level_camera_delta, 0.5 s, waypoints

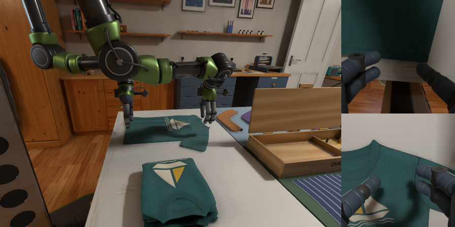R 161 288 682, 0 100 0, 18 0 -98, 44, tips 0 -31 146, 12 30 147, -12 30 147. L -165 287 622, 0 100 0, 18 0 -98, 45, tips 0 32 146, 12 -30 147, -12 -31 147. Base. Camera 362, 1 37 93, 100 -3 0

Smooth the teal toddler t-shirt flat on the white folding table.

R496554500500500499500t500500500i500500500m500500500 L499556505501501500499t500500500i500500500m500500500
